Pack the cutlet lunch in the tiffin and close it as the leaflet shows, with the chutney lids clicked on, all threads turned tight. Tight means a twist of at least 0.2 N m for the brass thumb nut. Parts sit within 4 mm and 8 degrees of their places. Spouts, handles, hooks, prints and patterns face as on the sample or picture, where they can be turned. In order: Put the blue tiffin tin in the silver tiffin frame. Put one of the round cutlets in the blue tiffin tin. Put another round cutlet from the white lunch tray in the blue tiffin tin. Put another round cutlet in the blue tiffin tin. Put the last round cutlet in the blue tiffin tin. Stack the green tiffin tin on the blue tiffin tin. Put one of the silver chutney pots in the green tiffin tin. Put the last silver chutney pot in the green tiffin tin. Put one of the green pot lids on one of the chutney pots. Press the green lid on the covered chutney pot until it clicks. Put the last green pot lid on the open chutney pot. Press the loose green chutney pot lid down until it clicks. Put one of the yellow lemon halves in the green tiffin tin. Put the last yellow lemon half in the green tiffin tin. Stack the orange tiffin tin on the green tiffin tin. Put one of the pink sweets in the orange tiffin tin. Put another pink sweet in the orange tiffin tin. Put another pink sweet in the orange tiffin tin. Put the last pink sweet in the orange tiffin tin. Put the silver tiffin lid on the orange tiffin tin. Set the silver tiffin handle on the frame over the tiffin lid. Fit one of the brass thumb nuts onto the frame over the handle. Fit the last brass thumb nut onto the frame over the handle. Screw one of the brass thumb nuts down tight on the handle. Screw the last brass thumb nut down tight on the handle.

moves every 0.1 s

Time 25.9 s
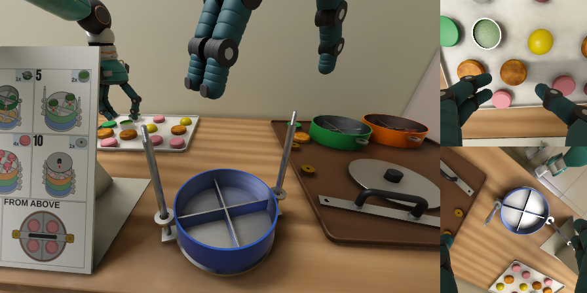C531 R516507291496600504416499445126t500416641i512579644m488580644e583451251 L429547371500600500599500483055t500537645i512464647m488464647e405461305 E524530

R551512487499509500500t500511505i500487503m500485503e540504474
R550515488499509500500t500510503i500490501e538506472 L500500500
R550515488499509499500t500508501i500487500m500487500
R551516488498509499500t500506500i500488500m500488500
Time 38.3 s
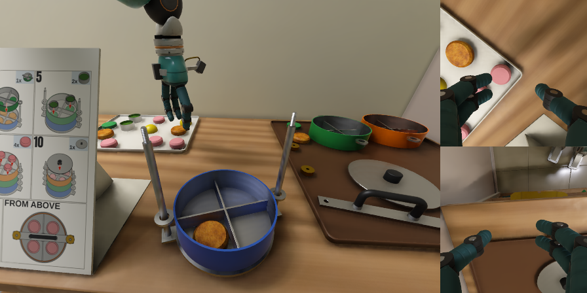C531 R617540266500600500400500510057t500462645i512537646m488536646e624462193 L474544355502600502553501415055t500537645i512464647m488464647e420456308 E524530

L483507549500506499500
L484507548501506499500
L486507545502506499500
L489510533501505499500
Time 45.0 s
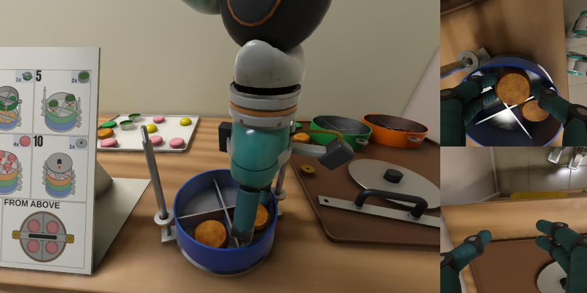C531 R617540266500600500400500510057t500462645i512537646m488536646e624462193 L510553287504600507463508407041t500530645i512472647m488472647e449457310 E524530

Lt500494499i500505499m500504499
Lt500498500i500502500m500502500
Lt500501500i500499500m500499500
Lt500502500i500498500m500498500
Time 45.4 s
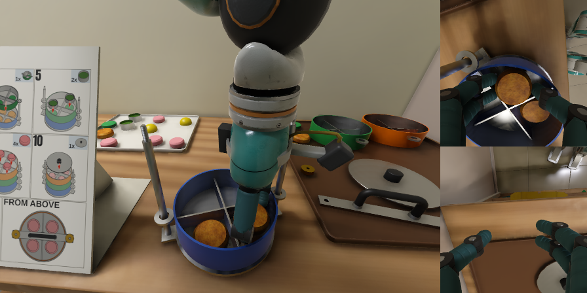C531 R617540266500600500400500510057t500462645i512537646m488536646e625462193 L510554287504600507463508407043t500531646i512471647m488471647e449457310 E524530

Lt500503500i500497500m500497500
hold
Lt500501500i500498500m500498500
Lm500498500
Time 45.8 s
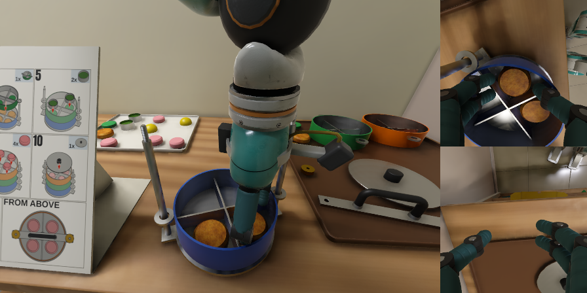C531 R617540266500600500400500510057t500462645i512537646m488536646e625462193 L510553287504600507463508407048t500534646i512468647m488468647e449457310 E524530

hold
L500497500
L500495500
L500496500
hold
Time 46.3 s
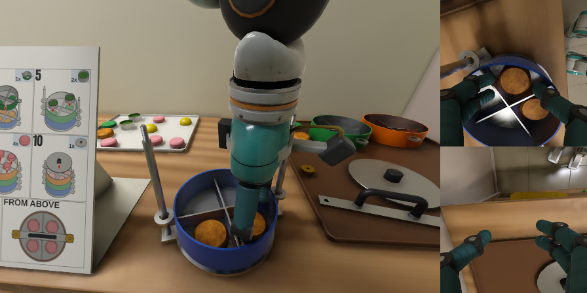C531 R617540266500600500400500510057t500462645i512537646m488536646e625462193 L510552287504600507463508407049t500534646i512468647m488468647e449456310 E524530

hold
L499489501500497500500
L496478503499493500500t500504500i500496500m500496500
L492469510499488500500
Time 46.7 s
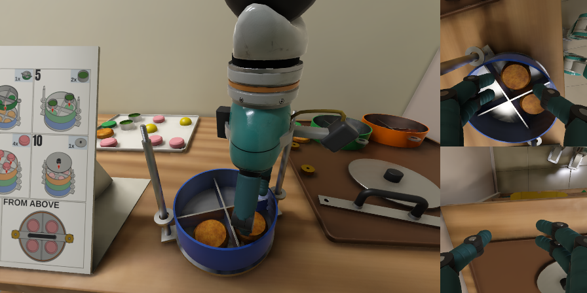C531 R617540266500600500400500510057t500462645i512537646m488536646e624462193 L510547288504600507468507406050t500534646i512467647m488467647e447453310 E524530

L487467519499483500500
L480478531499481499500
L474493540498482499500
L470502544498483500500e465501498
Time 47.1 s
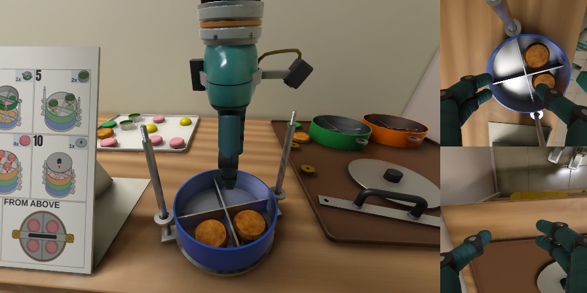C531 R617540266500600500400500510057t500462645i512537646m488536646e624462193 L502538300503600506493506400056t500537646i512464647m488464647e433448309 E524530

L470504545499484500500e470501497
L469505543499484499500e471503496
L467506541499484500500
L465504539500484500500
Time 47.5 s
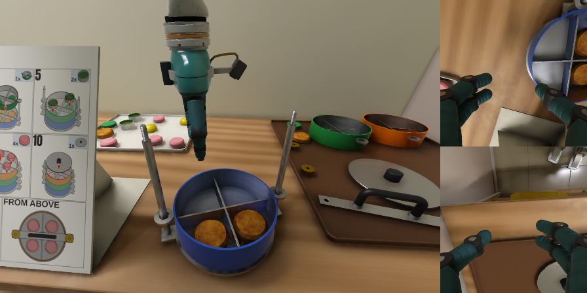C531 R617540266500600500400500510057t500462645i512537646m488536646e624462193 L488540319502600504518503402056t500537646i512464647m488464647e420449308 E524530

L463504538500484500500
L461504536499483500500
L460504533499484500500
L458504532500484500500e479501492
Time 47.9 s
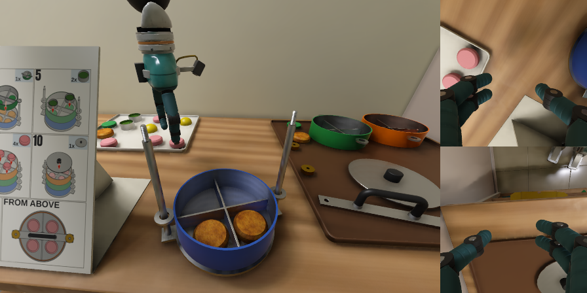C531 R617540266500600500400500510057t500462645i512537646m488536646e625462193 L472542335501600503541502409056t500537646i512464647m488464647e409452305 E524530

L457503530500484500500e481500492
L455502529499484500500e482502492
L454503527499484500500e483504492
L454503526500484500500e485504493
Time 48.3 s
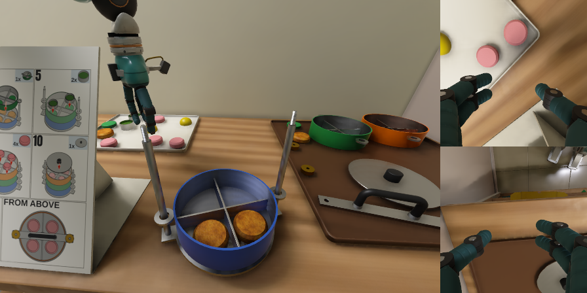C531 R617540266500600500400500510057t500462645i512537646m488536646e624462193 L453544348501600502562501421056t500537646i512464647m488464647e401453301 E524530

L455503526500484500500e488505495
L454504526499484500500e492506497
L454502527499484500500
L455502526500485500500
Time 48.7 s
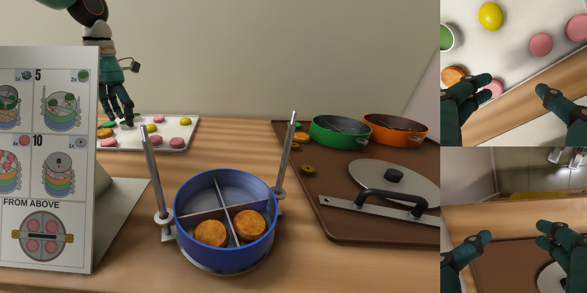C531 R617540266500600500400500510057t500462645i512537646m488536646e624462193 L435545358501600501577500436056t500537646i512464647m488464647e397455300 E524530

L455504525500485501500
L456505525500484501500
L460507524500485501500
L470510518500487500500
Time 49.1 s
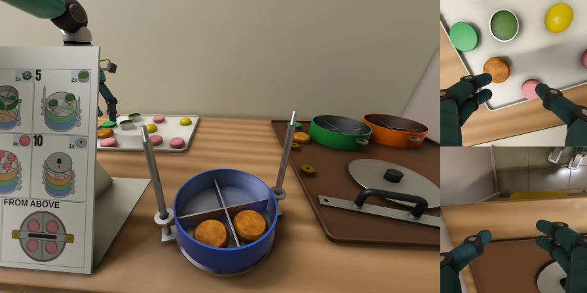C531 R617540266500600500400500510057t500462645i512537646m488536646e625462193 L414547370500600500591500458056t500537646i512464647m488464647e399462302 E524530

L482511510500491500500
L492507504500495501500
hold
hold
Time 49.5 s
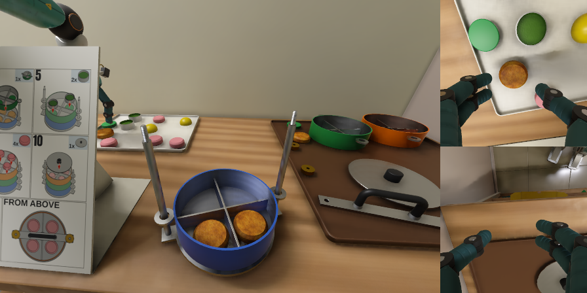C531 R617540266500600500400500510057t500462645i512537646m488536646e625462193 L409550373500600500594500467056t500537646i512464647m488464647e401466303 E524530

L500508501500496500500
L500516501500493500500
L500520500500494500500
L500518500500496500500
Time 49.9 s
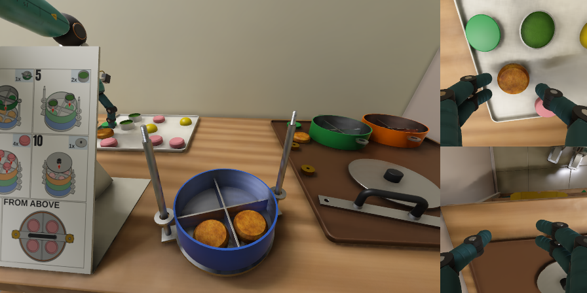C531 R617540266500600500400500510057t500462645i512537646m488536646e625462193 L409555373500600500596500473056t500537646i512464647m488464647e403469304 E524530

L500517500
L500514500
L501509500
hold
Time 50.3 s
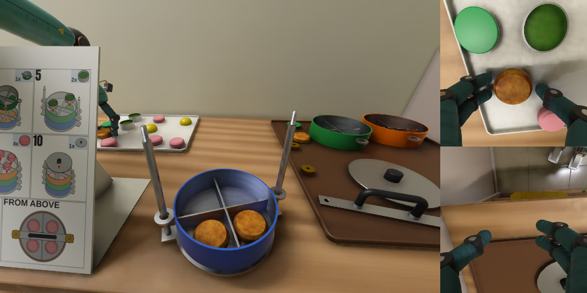C531 R617540266500600500400500510057t500462645i512537646m488536646e625462193 L410561373500600500597500475056t500537646i512464647m488464647e404473305 E524530

hold
Lt500496500i500504500m500504500
Lt500495500i500505500m500505500
Lt500495500i500505500m500505500
Lt500495500i500505500m500505500
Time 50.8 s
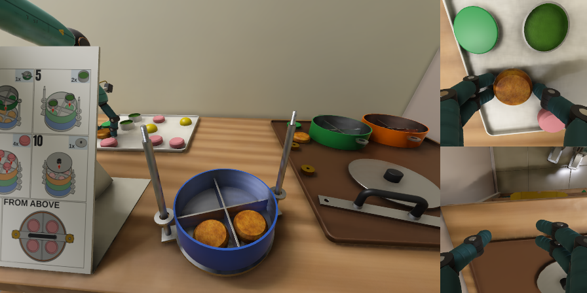C531 R617540266500600500400500510057t500462645i512537646m488536646e625462193 L410562373500600500597500475048t500533646i512468647m488468647e404473305 E524530

Lt500495500i500505500m500505500
Lt500499500i500501500m500505500
Lt500497499i500502499m500502499
Lt500493498i500505499m500504499
Lt500489497i500507498m500505498
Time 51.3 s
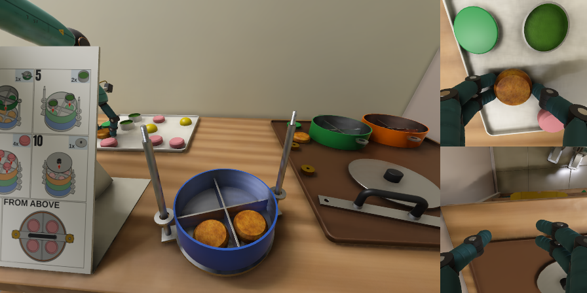C531 R617540266500600500400500510057t500462645i512537646m488536646e625462193 L410562373500600500597500475044t500531645i512470647m488470647e404473305 E524530

Lt500490498m500506499
Li500508498m500507498
Lm500507499
Li500507499
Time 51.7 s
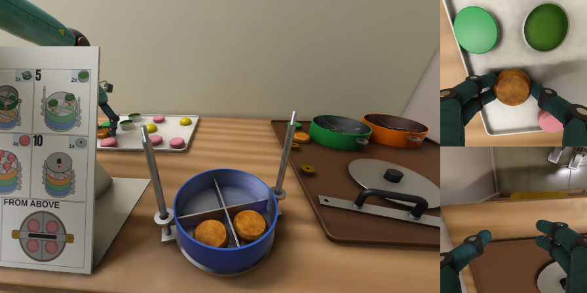C531 R617540266500600500400500510057t500462645i512537646m488536646e625462193 L410562373500600500597500475041t500530645i512471646m488471646e404473305 E524530

hold
hold
L500491500500497500500
L501480500500494501500
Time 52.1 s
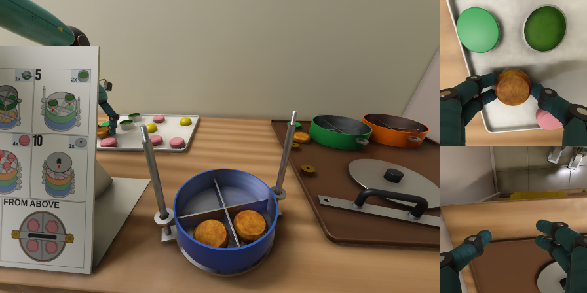C531 R617540266500600500400500510057t500462645i512537646m488536646e625462193 L410559373500600500598500478041t500530645i512471646m488471646e404472304 E524530

L506470497500490501500
L515468491500486501500e492469495
L528475483500483501500
L541485477500482501500
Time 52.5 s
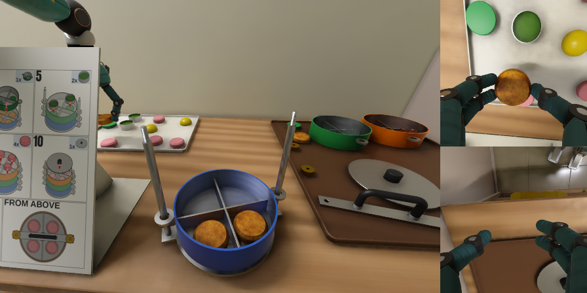C531 R617540266500600500400500510057t500462645i512537646m488536646e624462193 L419548368498600500600502499041t500530645i512471646m488471646e401461302 E524530

L547494474499482501500
L549496474499482501500
L549498473500483501500
L549498472500483501500e514487504
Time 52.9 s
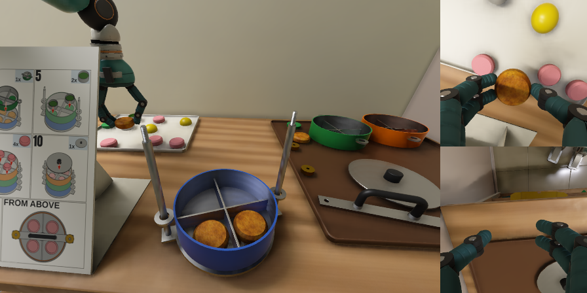C531 R617540266500600500400500510057t500462645i512537646m488536646e624462193 L437546358496600500598504521041t500530645i512471646m488471646e402454302 E524530

L549498472500483501500
L548498472500483501500
L546499470500483501500
L545497469500483501500
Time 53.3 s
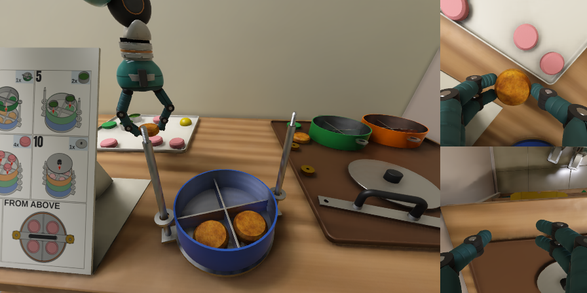C531 R617540266500600500400500510057t500462645i512537646m488536646e624462193 L459545343494600499588506547041t500530645i512471646m488471646e410450304 E524530

L544497466500483501500e524490506
L542497464500482501500
L539497461501482501500
L536497458501483501500
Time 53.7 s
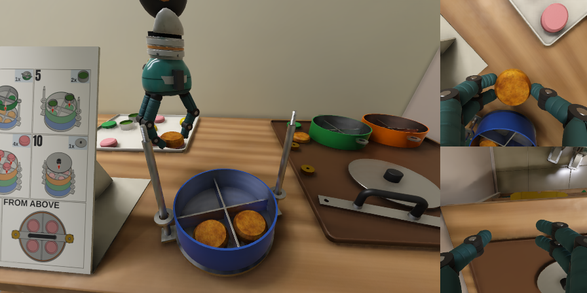C531 R617540266500600500400500510057t500462645i512537646m488536646e624462193 L477544327492600499573507568041t500530645i512471646m488471646e420446306 E524530

L533497455500483502500
L530497454500482502500e528489501
L528498454501482501500
L525501455501483501500
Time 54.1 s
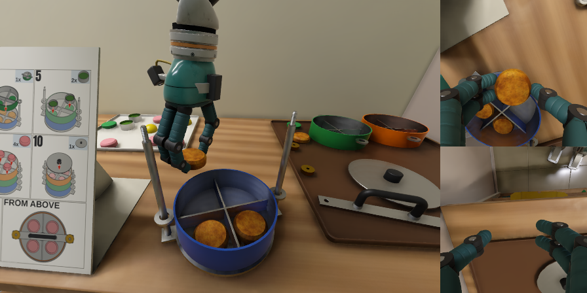C531 R617540266500600500400500510057t500462645i512537646m488536646e624462193 L489543307490600498553507585041t500530645i512471646m488471646e432441307 E524530

L518506466501486501500
L511509480500490501500
L505507491500494500500
L501503498500498500500
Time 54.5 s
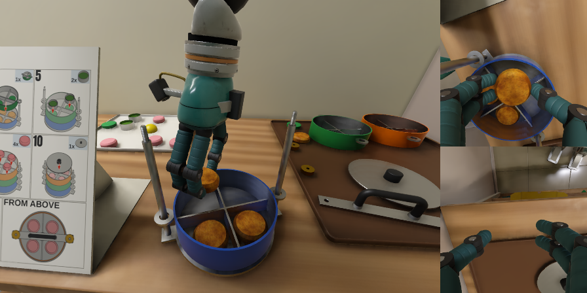C531 R617540266500600500400500510057t500462645i512537646m488536646e624462193 L493546299490599498542507591041t500530645i512471646m488471646e440442307 E524530

hold
hold
L499505501
L498511501
L498515501
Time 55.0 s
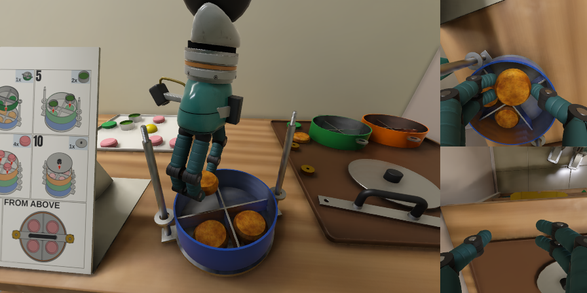C531 R617540266500600500400500510057t500462645i512537646m488536646e624462193 L493548299489599497542507591041t500530645i512471646m488471646e440443308 E524530

L498514500500500499500
L498511500
L499508500
hold
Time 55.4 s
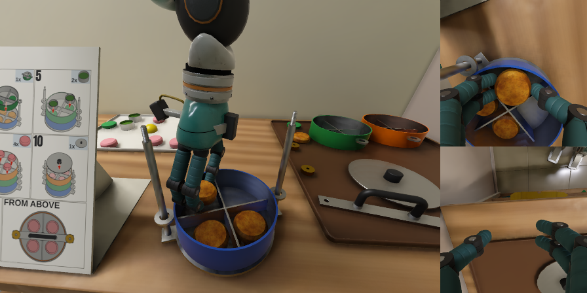C531 R617540266500600500400500510057t500462645i512537646m488536646e624462193 L492553299490599497542507591041t500530645i512471646m488471646e441447309 E524530

L500501500t500494499i500505499m500504499
Lt500498500i500502500m500502500
L500500500t500501500i500499500m500499500
Lt500502500i500498500m500498500
Lt500502500i500497500m500497500
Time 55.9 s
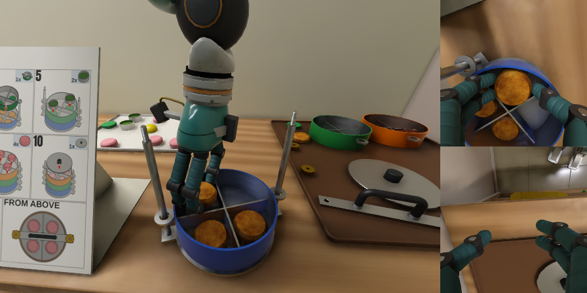C531 R617540266500600500400500510057t500462645i512537646m488536646e624462193 L492553299490599497542507591045t500532646i512469647m488470647e441447309 E524530

hold
hold
L500497500t500501500
L500495500
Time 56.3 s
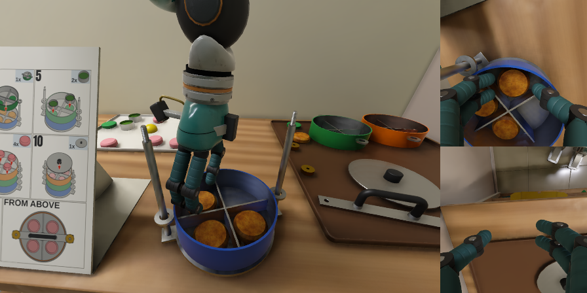C531 R617540266500600500400500510057t500462645i512537646m488536646e624462193 L492553299490599497542507591048t500533646i512468647m488468647e441447309 E524530

L500496500
hold
hold
L501490499500498500500
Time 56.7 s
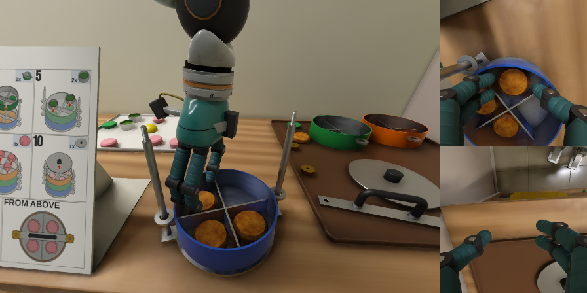C531 R617540266500600500400500510057t500462645i512537646m488536646e624462193 L492552299490599497542507591048t500533646i512468647m488468647e440446308 E524530

L503478498500496500500e497484495
L503465498501495499500e493476492
L502456499501494499500e487473490
L501451499500493499500e483473489
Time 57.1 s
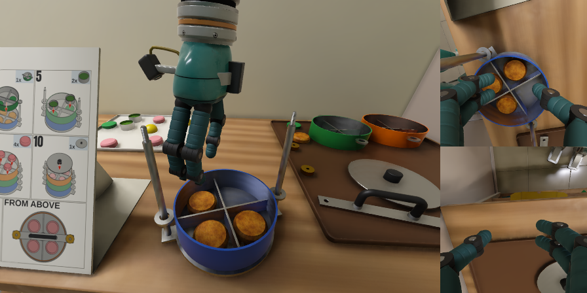C531 R617540266500600500400500510057t500462645i512537646m488536646e624462193 L493536299492600498534505594048t500533646i512468647m488468647e437437305 E524530

L500449500500493499500e482473487
L499450500500493499500
L498449501501493499500
L494451504501493499500
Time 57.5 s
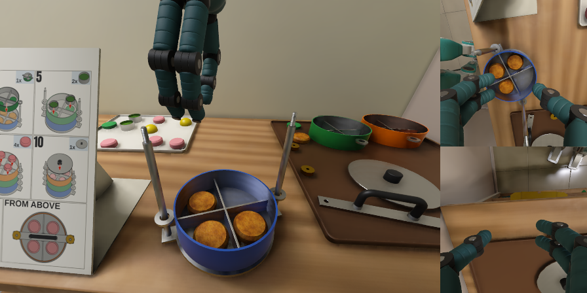C531 R617540266500600500400500510057t500462645i512537646m488536646e624462193 L492514299494600498524503597048t500533646i512468647m488468647e428426300 E524530

L488453509501492499500t500502500i500498500m500498500
L480458515500492499500
L473464519500492499500
L467470524501492499500
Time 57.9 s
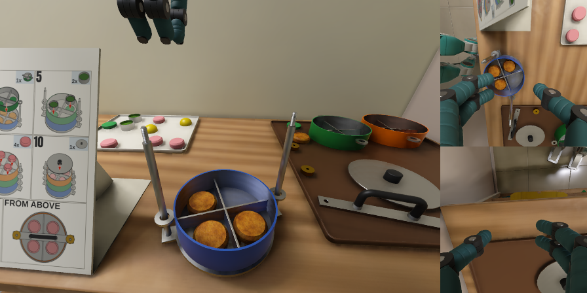C531 R617540266500600500400500510057t500462645i512537646m488536646e624462193 L483496306496600499512502599051t500535646i512466647m488467646e415422294 E524530

L464475527501493499500e468501487
L464478528500493499500e471501487
L463479527500493499500
L463478527501493500500
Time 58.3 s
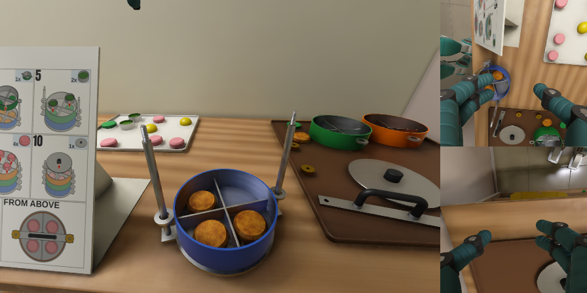C531 R617540266500600500400500510057t500462645i512537646m488536646e624462193 L467486318498600499502501600051t500535646i512466647m488466646e402423288 E524530

L463479527501493500500
L464481527501493499500
L466485526501493499500
L474494520501494500500
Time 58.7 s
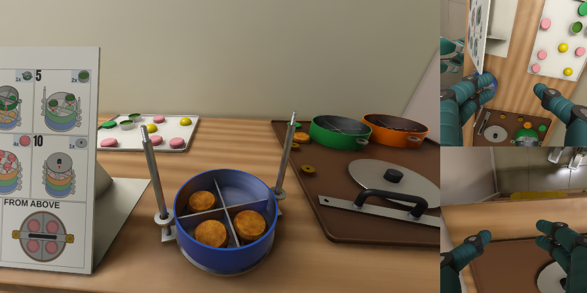C531 R617540266500600500400500510057t500462645i512537646m488536646e624462193 L454479329500600500492500600051t500535646i512466647m488466646e394426285 E524530

L484502512500496500500
L493503505500498500500
L498501502
hold
hold
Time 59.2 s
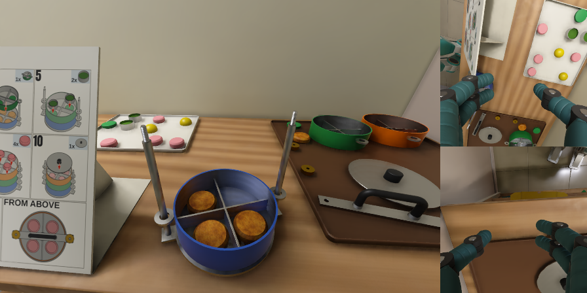C531 R617540266500600500400500510057t500462645i512537646m488536646e624462193 L450480332500600500488500599051t500535646i512466647m488466646e392427285 E524530

hold
B500499505
B499496512
B498493522
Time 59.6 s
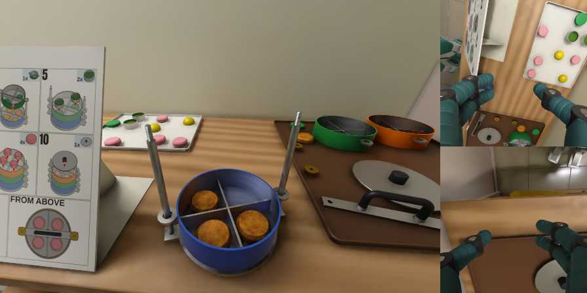C531 R617540266500600500400500510057t500462645i512537646m488536646e624462192 L450480332500600500489500599051t500535646i512466647m488466646e393427285 E524530

B498491531
B498489539
B498486547
B498484554
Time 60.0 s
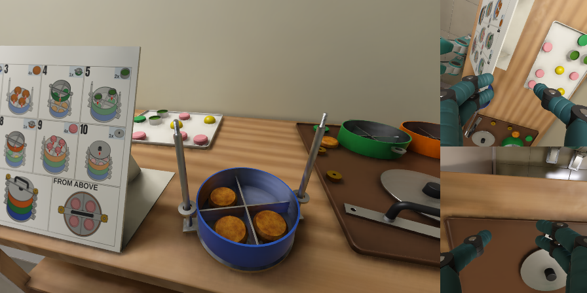C531 R617540266500600500400500510057t500462645i512537646m488536646e624462191 L450480332500600500489500599051t500535646i512466647m488466646e393427287 E524530

B497482561
B497480566
B497479571
B497478576
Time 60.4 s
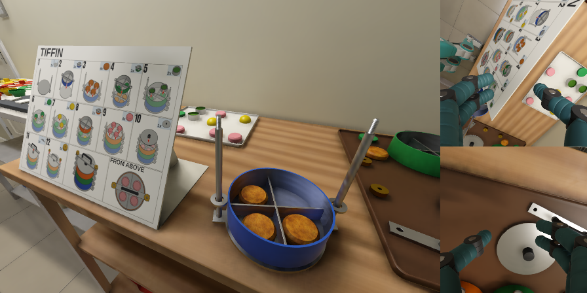C531 R617540266500600500400500510057t500462645i512537646m488536646e623462190 L450480332500600500489500599051t500535646i512466647m488466646e394427288 E524530

B497477579
B496476581
B496476582
B497476583
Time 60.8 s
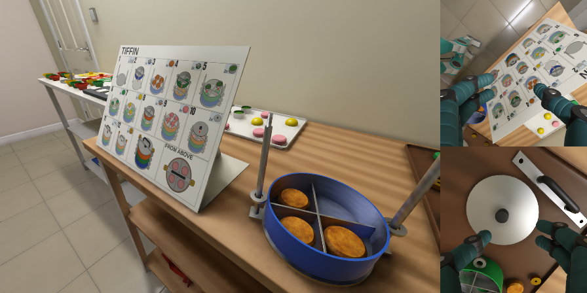C531 R617540266500600500400500510057t500462645i512537646m488536646e623462190 L450480332500600500489500599051t500535646i512466647m488466646e394427288 E524530

B497476581
B497476579
B497477576
B497479572
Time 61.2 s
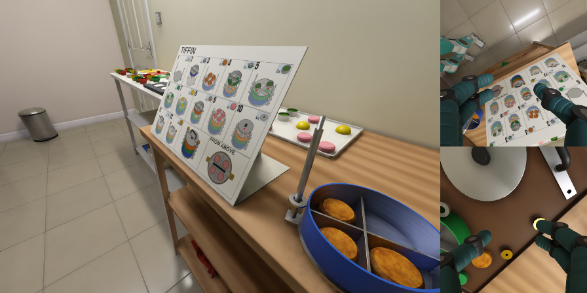C531 R617540266500600500400500510057t500462645i512537646m488536646e623462191 L450480332500600500489500599051t500535646i512466647m488466646e393427288 E524530

B497480568
B497482563
B497484556
B497486548
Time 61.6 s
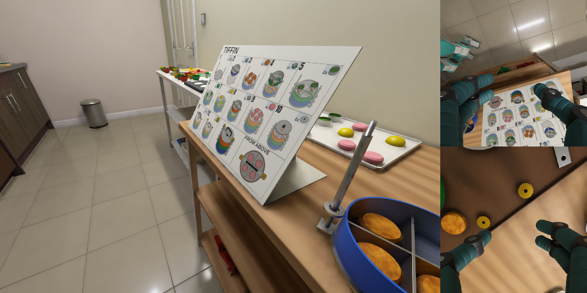C531 R617540266500600500400500510057t500462645i512537646m488536646e624462192 L450480332500600500489500599051t500535646i512466647m488466646e393427287 E524530

B498488540
B498490532
B499493524
B499496515
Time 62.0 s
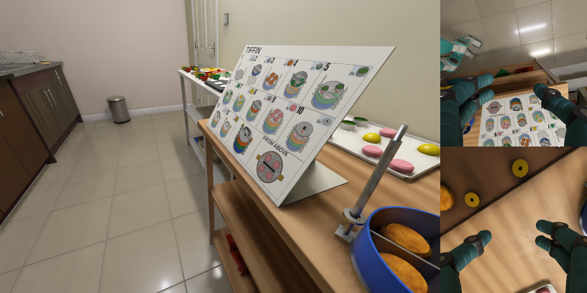C531 R617540266500600500400500510057t500462645i512537646m488536646e624462193 L450480332500600500489500599051t500535646i512466647m488466646e392427285 E524530

hold
hold
hold
hold
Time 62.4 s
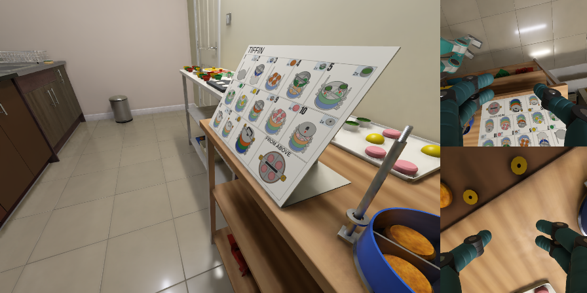C531 R617540266500600500400500510057t500462645i512537646m488536646e625462193 L450480332500600500489500599051t500535646i512466647m488466646e392427285 E524530

hold
E492500
E470500
E438500
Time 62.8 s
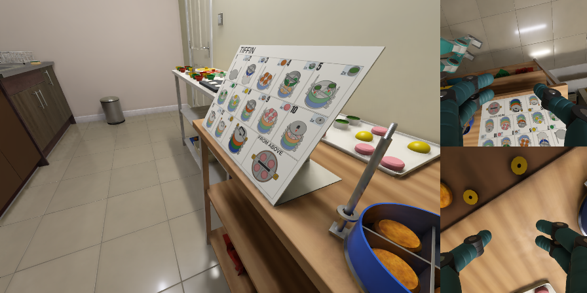C531 R614540273500600500400500503057t500462645i512537646m488536646e626462202 L443480328500600500482500598051t500535646i512466647m488466646e388427277 E520530

E404500
E378500
E365500
E368500
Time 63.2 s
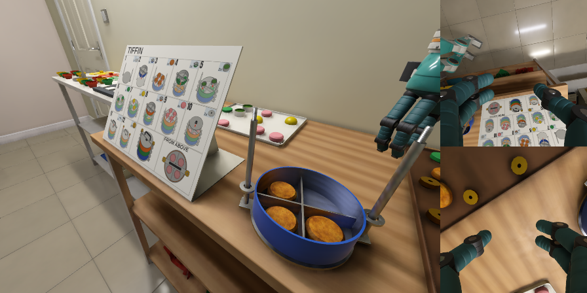C531 R575540323500600500411500454057t500462645i512537646m488536646e621462266 L399480288500600500436500577051t500535646i512466647m488466646e376427217 E491530

E385500
E415500
E450500
hold
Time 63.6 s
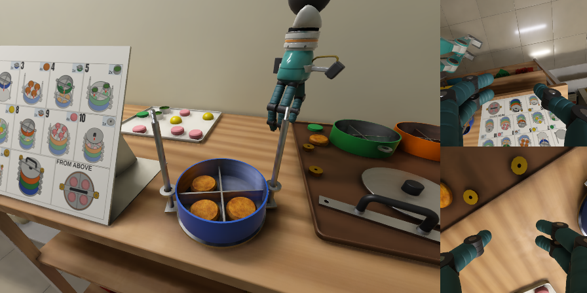C531 R536540344500600500433500426057t500462645i512537646m488536646e598462306 L383480249500600500413500550051t500535646i512466647m488466646e386427174 E471530

hold
hold
hold
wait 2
R509500505500496500500i500500501
